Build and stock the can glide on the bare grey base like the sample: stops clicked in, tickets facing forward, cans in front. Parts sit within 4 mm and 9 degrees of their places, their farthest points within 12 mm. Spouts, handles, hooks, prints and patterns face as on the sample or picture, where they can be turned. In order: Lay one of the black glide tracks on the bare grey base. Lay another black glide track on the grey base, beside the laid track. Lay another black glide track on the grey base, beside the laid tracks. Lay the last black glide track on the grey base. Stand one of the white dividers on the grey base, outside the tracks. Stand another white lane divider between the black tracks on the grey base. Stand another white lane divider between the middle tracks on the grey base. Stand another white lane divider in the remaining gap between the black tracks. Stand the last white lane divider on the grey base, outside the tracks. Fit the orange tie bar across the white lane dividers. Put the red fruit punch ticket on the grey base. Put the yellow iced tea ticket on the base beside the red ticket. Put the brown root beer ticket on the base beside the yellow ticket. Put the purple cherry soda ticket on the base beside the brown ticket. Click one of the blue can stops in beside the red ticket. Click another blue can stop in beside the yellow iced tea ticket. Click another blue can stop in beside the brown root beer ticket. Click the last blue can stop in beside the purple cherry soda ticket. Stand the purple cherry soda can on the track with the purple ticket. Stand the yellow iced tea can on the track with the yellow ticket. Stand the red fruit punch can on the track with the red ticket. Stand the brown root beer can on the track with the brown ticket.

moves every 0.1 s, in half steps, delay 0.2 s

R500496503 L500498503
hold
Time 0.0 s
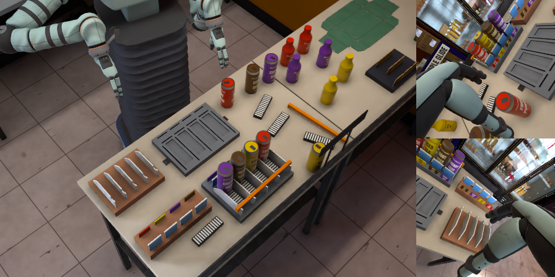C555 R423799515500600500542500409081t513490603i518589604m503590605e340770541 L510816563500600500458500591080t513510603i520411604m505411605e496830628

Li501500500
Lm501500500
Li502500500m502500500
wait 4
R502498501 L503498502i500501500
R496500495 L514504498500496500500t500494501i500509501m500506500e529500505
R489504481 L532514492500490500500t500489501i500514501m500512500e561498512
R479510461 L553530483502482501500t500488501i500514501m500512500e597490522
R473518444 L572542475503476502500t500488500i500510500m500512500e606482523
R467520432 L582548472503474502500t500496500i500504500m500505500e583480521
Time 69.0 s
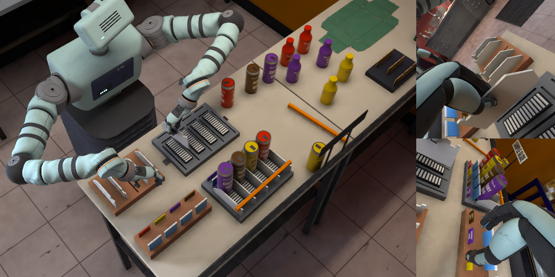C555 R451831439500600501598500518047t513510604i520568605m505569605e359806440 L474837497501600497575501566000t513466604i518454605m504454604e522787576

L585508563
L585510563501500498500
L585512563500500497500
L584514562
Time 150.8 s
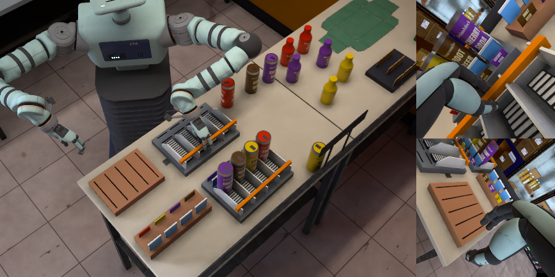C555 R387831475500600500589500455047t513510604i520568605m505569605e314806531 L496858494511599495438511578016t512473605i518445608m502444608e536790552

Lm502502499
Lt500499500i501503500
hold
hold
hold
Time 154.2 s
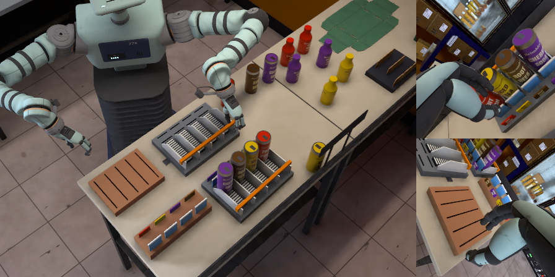C555 R394831473500600500592500461047t513510604i520568605m505569605e316806526 L522824493500600500433500574023t513478604i520443605m505443605e543783575

B498476561
B498474567
B498473572
B498471576
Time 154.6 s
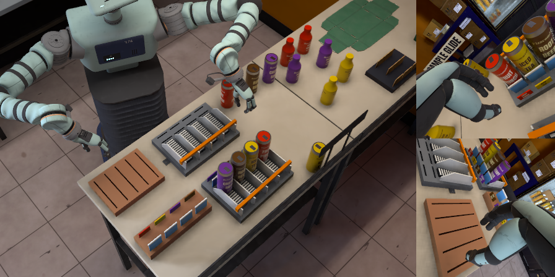C555 R409831471500600500598500478047t513510604i520568605m505569605e323806510 L532824512500600500421500561023t513478604i520443605m505443605e539783595

B498470578
B498470578
B498470577
B498471576
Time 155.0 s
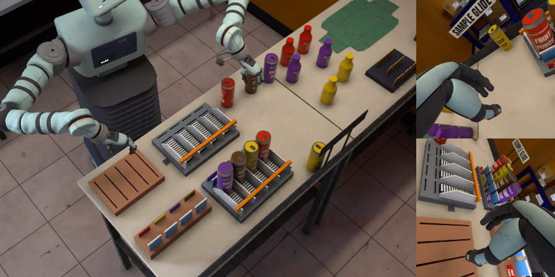C555 R431831471500600500600500502047t513510604i520568605m505569605e337806489 L540823541500600500409500541023t513478604i520443605m505443605e528783622

B498472573
B498474569
B498476563
B498478556
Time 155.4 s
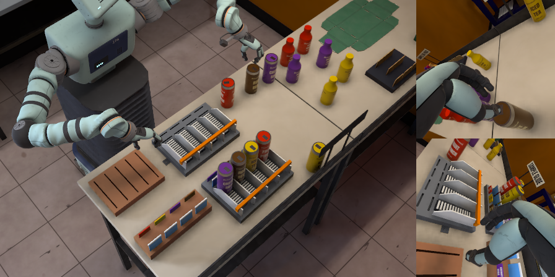C555 R451831477500600501597500525047t513510604i520568605m505569605e356806473 L541823569500600500402500519023t513478604i520443605m505443605e511783646

B498481549
B498485541
B499488532
B499492522
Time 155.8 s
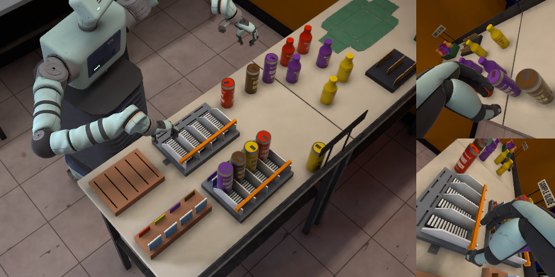C555 R465831483500600501591500541047t513510604i520568605m505569605e373806463 L538823590500600500400500502023t513478604i520443605m505443605e494783662

B499496512
hold
hold
hold
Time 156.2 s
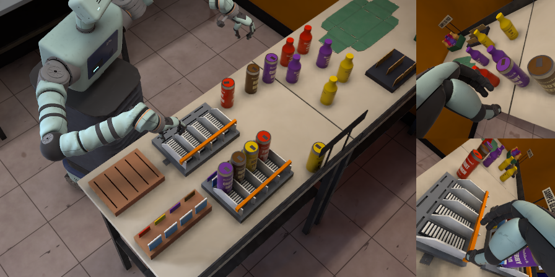C555 R469831486500600501589500546047t513510604i520568605m505569605e380806460 L536823597500600500400500496023t513478604i520443605m505443605e486783667

hold
hold
R493500487500508500500t500505500i500495500m500495500
R488502470500516500500t500511500i500489500m500490500
R482506448500524500500t500512500i500488500m500488500
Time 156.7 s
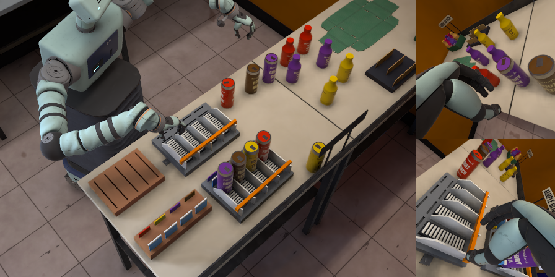C555 R469831487500600500589500546047t513510604i520568605m505569605e380806460 L537824597500600500400500496023t513478604i520443605m505443605e486783667

R477508432500532500500t500501500i500499500m500499500
R473510426498534499500t500505499i500498500m500498500
R473512426498536499500t500503500i500497500m500496500
R476510426500536500500m500495500
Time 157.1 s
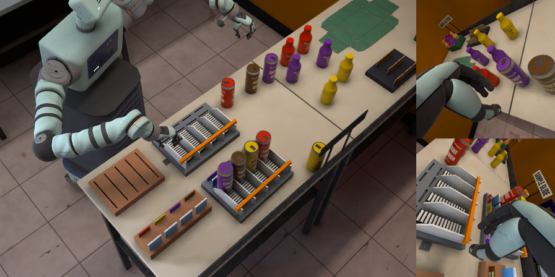C555 R466833476500600501596500529027t513519605i520558605m505559605e373806459 L536823597500600500400500496023t513478604i520443605m505443605e486783667

R476510426500536500500t500499500i500499500m500499500
R475510428499536502500t500506499i500497499m500498499
R475510428499536502500t500502500i500499500m500499500
R476510426498536499500t500504500i500498500m500498500
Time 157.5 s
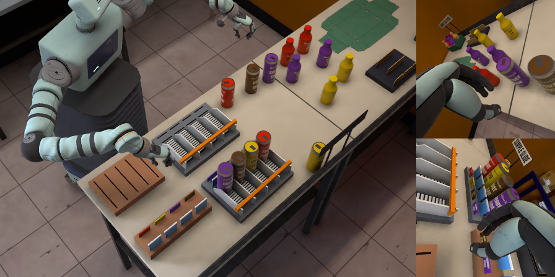C555 R461836459500600501600500502022t513522604i520556605m505556605e365805459 L536823597500600500400500496023t513478604i520443605m505443605e486783667

R474510425498536499500t501507498i500496499m500496499
R475510428499536502500t500499500i500501500m500500501
R475512428499536502500m500501501
R476516429498536499500
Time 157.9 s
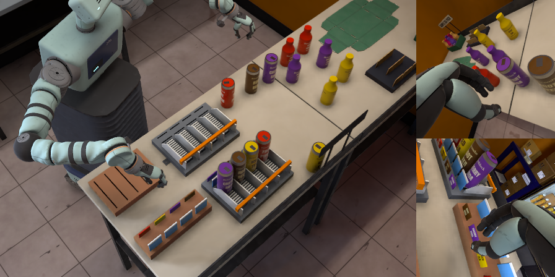C555 R455839442500600501597500474015t513526604i520553605m505554605e360805459 L536823597500600500400500496023t513478604i520443605m505443605e486783667

R475522431498536499500
R477528432497536500500
R479534439499534502500
R482546451500534500500
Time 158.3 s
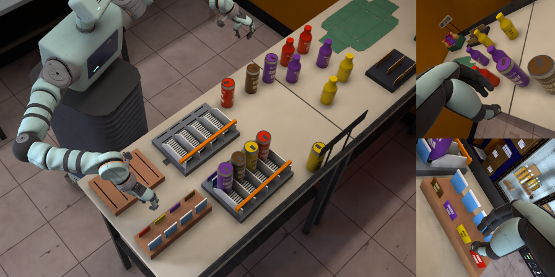C555 R450843426500600501586500449019t513524604i520555605m505555606e359806459 L536823597500600500400500496023t513478604i520443605m505443605e486783667

R487552465498532499500
R495548481497522500500
R496542495499512502500
R499534502e507506500
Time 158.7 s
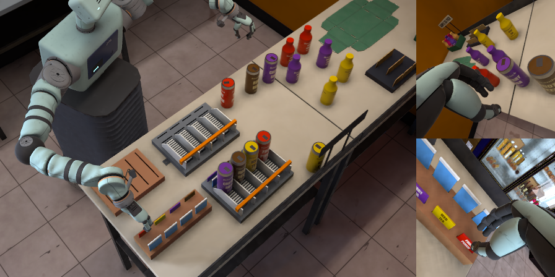C555 R447852415500600501572500430019t513524604i520555605m505555606e361809458 L536823597500600500400500496023t513478604i520443605m505443605e486783667

R498526503498502499500e506506499
R498512503
hold
hold
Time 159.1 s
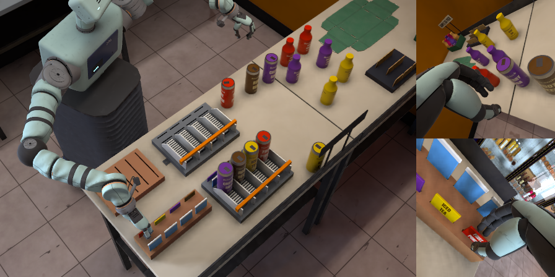C555 R446862413500600500565500424019t513524604i520555605m505555606e362811458 L536823597500600500400500496023t513478604i520443605m505443605e486783667

hold
Rt500505500i499497500m498495499
hold
Rt500505500i499497500m499495499
Rt501506500i499497500m500495499
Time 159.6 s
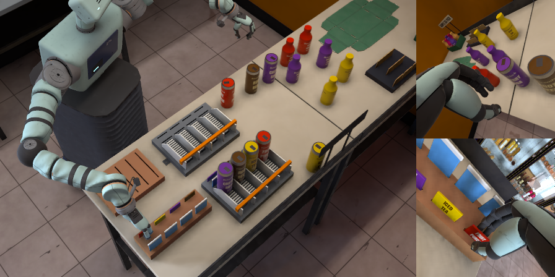C555 R446863413500600500565500424018t513524604i520555605m505554605e362812458 L536823597500600500400500496023t513478604i520443605m505443605e486783667

Rt501507499i499497500m500495499
Rt501508499i500497500m500495499
Rt501506499i500496500m500495499
Rt501509498i500495499m500494498
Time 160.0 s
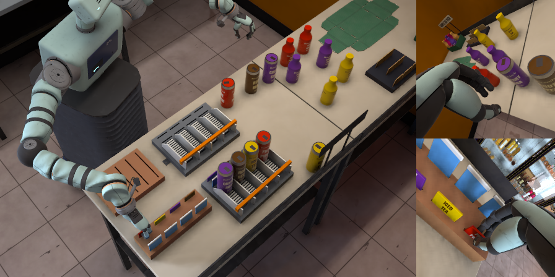C555 R446863413500600500565500424005t513532604i518551605m504548604e362812458 L536823597500600500400500496023t513478604i520443605m505443605e486783667

Rt501510497i499495499m500494497
Rt501512496i499493498m500493497
Rt500512495m500493496
Rt500513495
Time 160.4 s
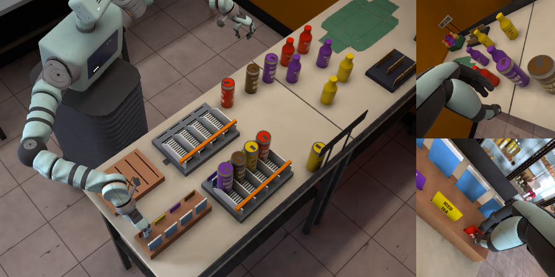C555 R446863413500600500565500424000t514535604i518548605m503547605e362812458 L536823597500600500400500496023t513478604i520443605m505443605e486783667

R499494502t500513494
R499480502
R499462504
R506440522
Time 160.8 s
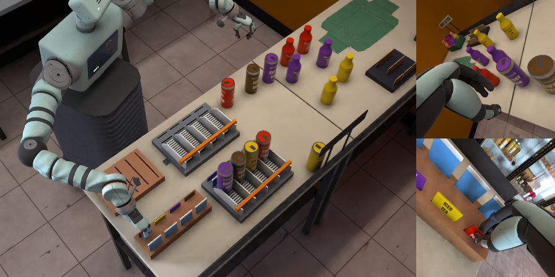C555 R446862413500600500565500424000t513535604i518547605m502546604e362812458 L536823597500600500400500496023t513478604i520443605m505443605e486783667

R513428543
R522438567
R529456588
R531474597
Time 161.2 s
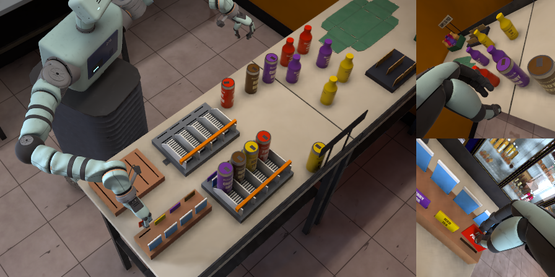C555 R448850419500600500565499424000t513535604i518547605m502546604e361807459 L536823597500600500400500496023t513478604i520443605m505443605e486783667

R533486601
R533492601
R533494601
R533498601
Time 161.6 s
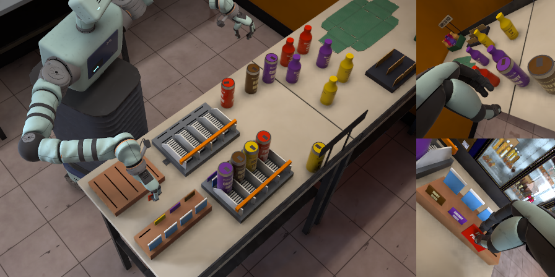C555 R456845441500600499565499424000t513535604i518547605m502546604e364805459 L536823597500600500400500496023t513478604i520443605m505443605e486783667

R533498601e558494507
R533496601
R533496601
R533498601
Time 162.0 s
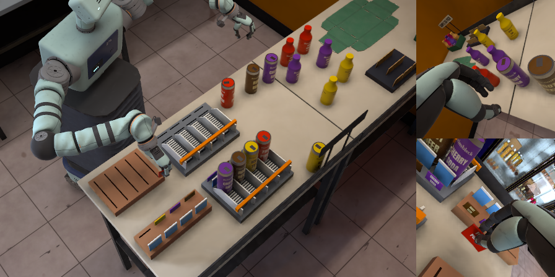C555 R464845463500600499565499424000t513535604i518547605m502546604e374804460 L536823597500600500400500496023t513478604i520443605m505443605e486783667

R533498601
R533498601
R532498600
R532496600
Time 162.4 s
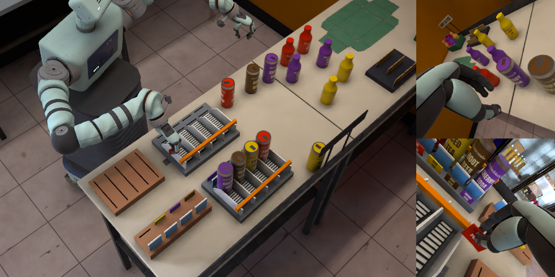C555 R471845485500600499565499424000t513535604i518547605m502546604e389802463 L537823597500600500400500496023t513478604i520443605m505443605e486783667

R532496600
R532498600
R532498600
R532500600
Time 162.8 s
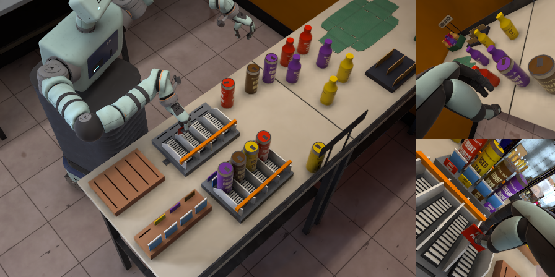C555 R479845507500600499565500424000t513535604i518547605m502546604e406799473 L537824597500600500400500496023t513478604i520443605m505443605e486783667

R532504600
R530514596e561512572
R529526590
R521542571
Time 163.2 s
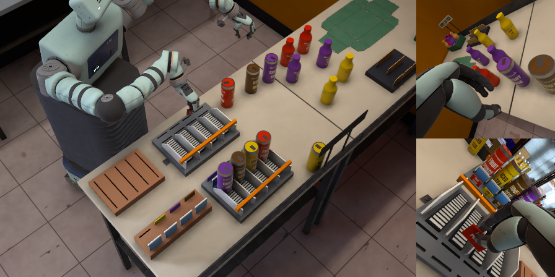C555 R487847530500600499565500424000t513535604i518547605m502546604e422795488 L537824597500600500400500496023t513478604i520443605m505443605e486783667

R513550548500500497500
R506544525
R500532507
R496516499
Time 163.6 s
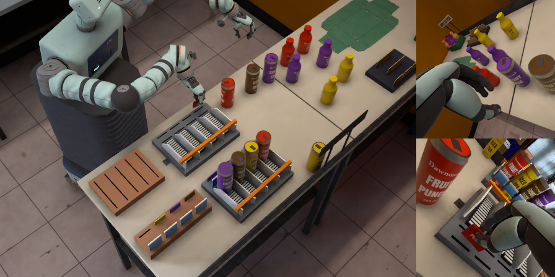C555 R492857544500600499565499424000t513535604i518547605m502546604e432801502 L537824597500600500400500496023t513478604i520443605m505443605e486783667

hold
R497496500
hold
hold
hold
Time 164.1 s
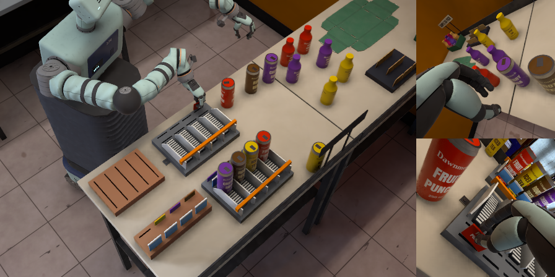C555 R492860544501600499565499424000t513535604i518547605m502546604e433804503 L537823597500600500400500496023t513478604i520443605m505443605e486783667

R497496498
R495496496
hold
hold
hold
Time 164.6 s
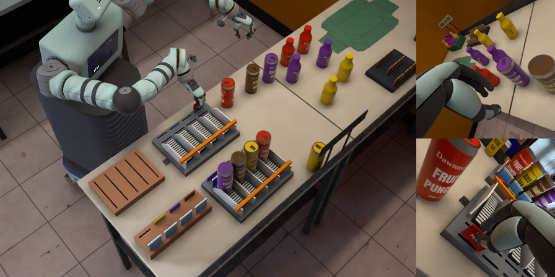C555 R492860544501600499565499424000t513535604i518547605m502546604e433804502 L537824597500600500400500496023t513478604i520443605m505443605e486783667

R496498499500496497500
R496500499500490493500
R495502496500484490500
R494502498499482489500
R496502499499486492500
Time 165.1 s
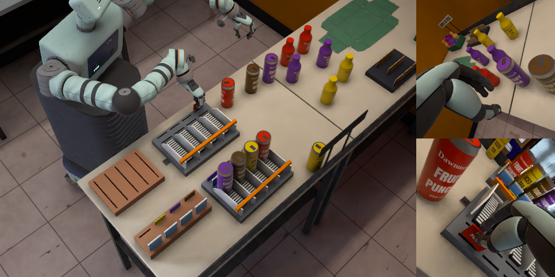C555 R492860544503600499568497427000t513535604i518547605m502546604e432804501 L537824597500600500400500496023t513478604i520443605m505443605e486783667

R496506499
R497506500
R497506500
R497506500
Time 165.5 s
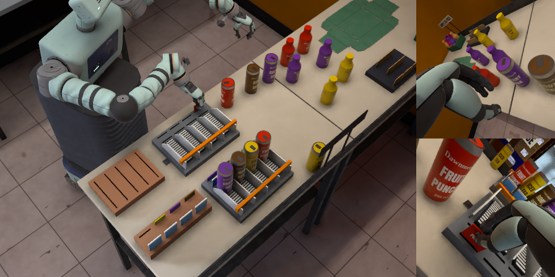C555 R491862544509600499574493434000t513535604i518547605m502546604e430807497 L537823597500600500400500496023t513478604i520443605m505443605e486783667

R496506499
R497506498
R498506499
R497506500
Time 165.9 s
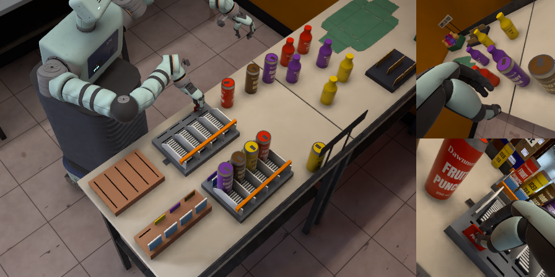C555 R491864544509600499574493434000t513535604i518547605m502546604e431809497 L537824597500600500400500496023t513478604i520443605m505443605e486783667

R497506500
hold
R496502499
hold
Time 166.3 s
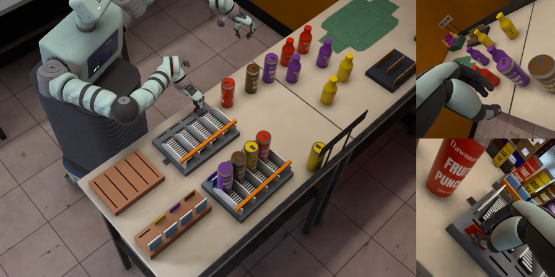C555 R491866544509600499574493434000t513535604i518547605m502546604e431810497 L537823597500600500400500496023t513478604i520443605m505443605e486783667

hold
Rt500507497i500497499m501496498
Rt500501500i500499500m500499500
Rt500499500i500501500m500501500
Rt500499500i500502500m499502500
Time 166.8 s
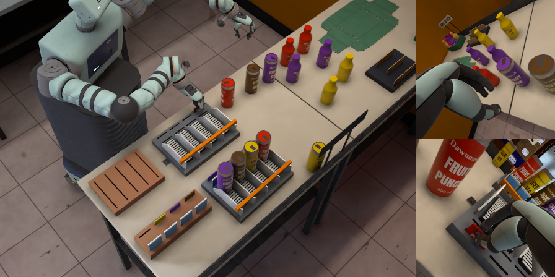C555 R491866544509600499574493434000t513535603i518548606m503546604e431810497 L537824597500600500400500496023t513478604i520443605m505443605e487783667

Rt500498500i500502500m499502500
Rt500497500i499503500m499503500
Rt500496500i499503500m500503500
Rt500495500i500503500
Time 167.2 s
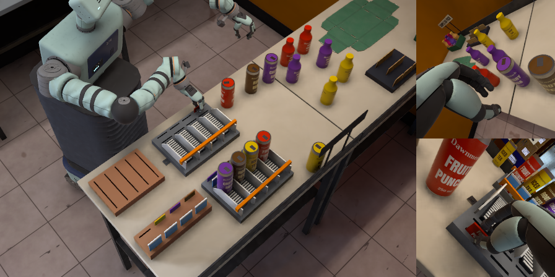C555 R491866544509600499574493434003t514534604i518550606m502548604e431810497 L537824597500600500400500496023t513478604i520443605m505443605e487783667

Rt499495501i502502500m502502501
Rm502502501
R498496499t499497500m502502501
Ri501500500m502501501
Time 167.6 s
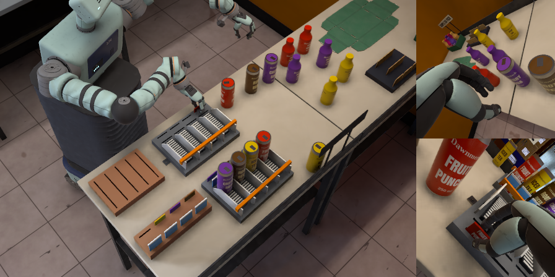C555 R491866544509600499574493433012t513528604i518553606m503551604e431810497 L537823597500600500400500496023t513478604i520443605m505443605e486783667

Rt500499500
hold
hold
R497482500t500498500i500502500m500502500
R497462498
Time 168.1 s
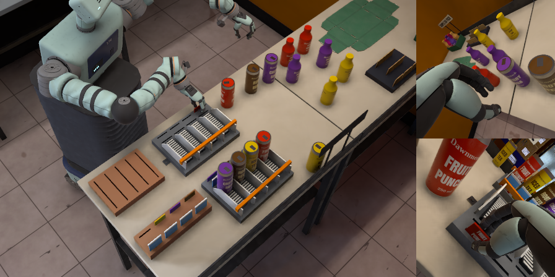C555 R491866544509600499574493434015t512526604i520553606m505553605e431810497 L537824597500600500400500496023t513478604i520443605m505443605e486783667

R493440487m500502500
R489428469500502500500
R482436441e465474453
R475454418500502503500e454488439
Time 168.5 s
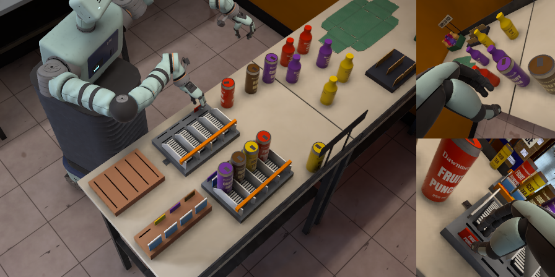C555 R491861543509600499574493434018t512524604i520555606m505554605e429805496 L537824597500600500400500496023t513478604i520443605m505443605e486783667

R470472404499504504500e446494436
R471482400e440504437
R471490400500504503500
R471494400
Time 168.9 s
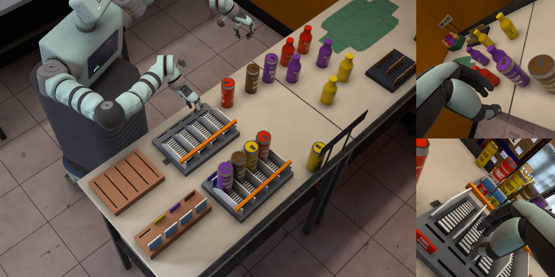C555 R487849526507600499573494432019t512524604i520555606m505555606e419800484 L537824597500600500400500496023t513478604i520443605m505443605e486783667

R470498401499504502500
R471498400499504502500
R471498400500502503500
R471498400500502503500
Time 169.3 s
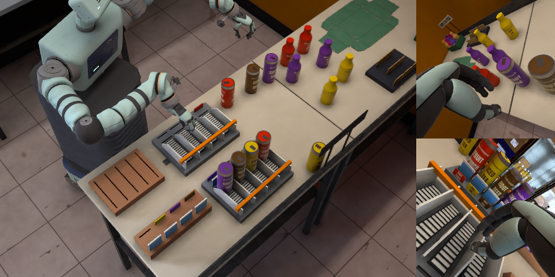C555 R481848504506600499571495430019t512524604i520555606m505555606e404802471 L537824597500600500400500496023t513478604i520443605m505443605e486783667

R470498401499504502500
R470496401499504502500
R470496401500504503500
R471496400
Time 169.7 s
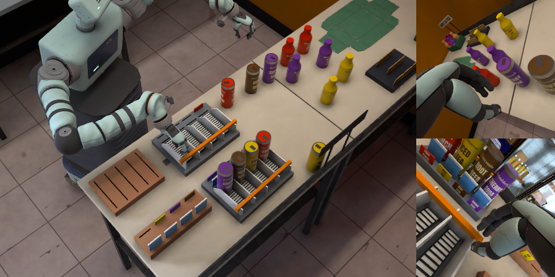C555 R475848481504600499570496429019t512524604i520555606m505555606e389804463 L537823597500600500400500496023t513478604i520443605m505443605e486783667

R471498400499502502500
R473498401499504502500
R472498402
R472496402500504500500
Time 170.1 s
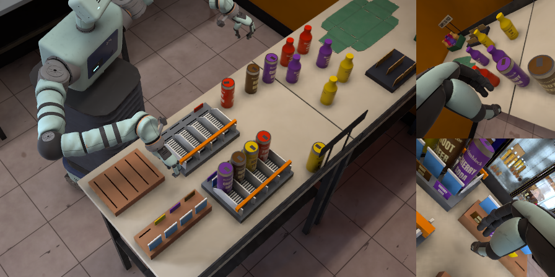C555 R468848459503600500569498427019t512524604i520555606m505555606e377805460 L536823597500600500400500496023t513478604i520443605m505443605e486783667

R472502402499504502500
R473512406499502502500
R477524422499502502500
R481538443499504502500
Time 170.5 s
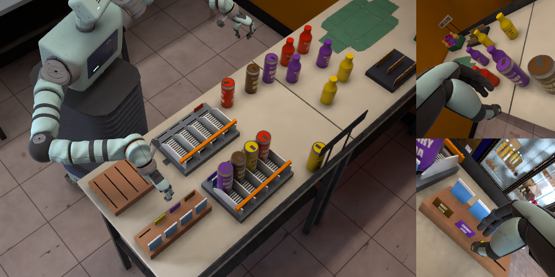C555 R463848437501600500567499426019t512524604i520555606m505555606e371807459 L536823597500600500400500496023t513478604i520443605m505443605e486783667

R489542469
R495540491
R497534500
R500526503500500500500
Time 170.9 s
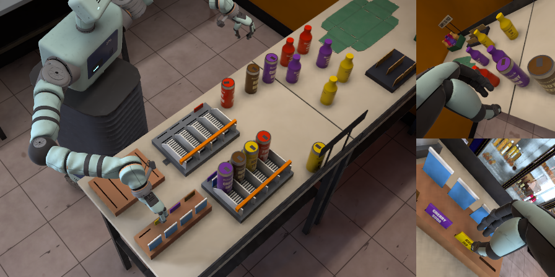C555 R459856423500600500565500424019t512524604i520555606m505555606e370811459 L536823597500600500400500496023t513478604i520443605m505443605e486783667

R500514503
hold
hold
hold
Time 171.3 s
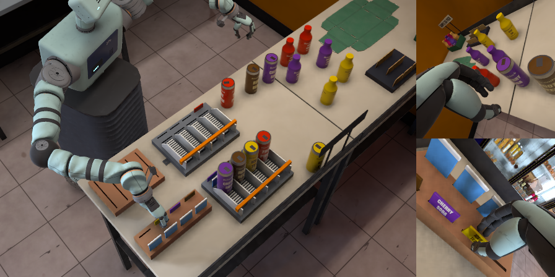C555 R459863423500600500565500424019t512524604i520555606m505555606e371813459 L536823597500600500400500496023t513478604i520443605m505443605e486783667

hold
hold
R499496504
hold
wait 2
